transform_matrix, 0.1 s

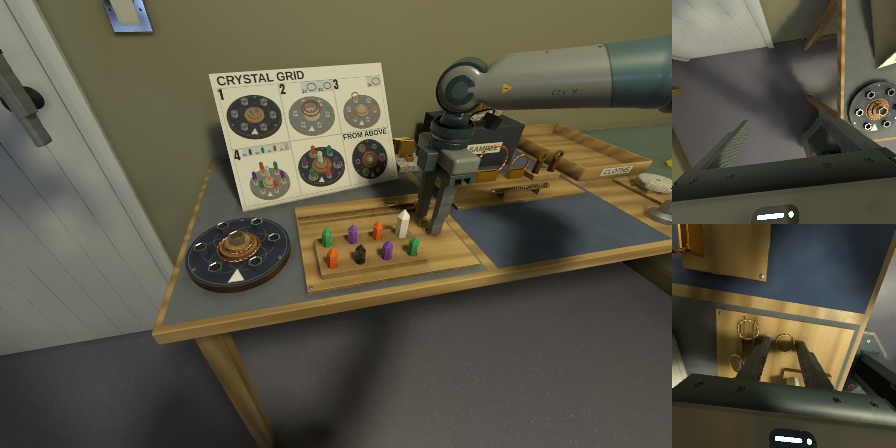R 553 -309 17, 0 0 -100, -100 0 0, 50. L 639 404 214, 0 0 -100, 0 -100 0, 128. Base. Head -12 38. Camera 139 -18 370, 77 -17 -62, -21 -98 0
right matrix: -0.003 -1.000 0.001 0.553 -1.000 0.003 0.000 -0.309 0.000 -0.001 -1.000 0.017; gripper: 0.050
left matrix: 1.000 0.000 -0.003 0.639 0.000 -1.000 -0.001 0.404 -0.003 0.001 -1.000 0.214; gripper: 0.128
base: 0.000 0.000 0.000
head: -0.215 0.662

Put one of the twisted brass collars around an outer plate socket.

right matrix: -0.003 -1.000 0.002 0.553 -1.000 0.003 0.001 -0.309 -0.001 -0.002 -1.000 0.011
left matrix: 1.000 0.000 -0.002 0.639 0.000 -1.000 -0.001 0.404 -0.002 0.001 -1.000 0.214
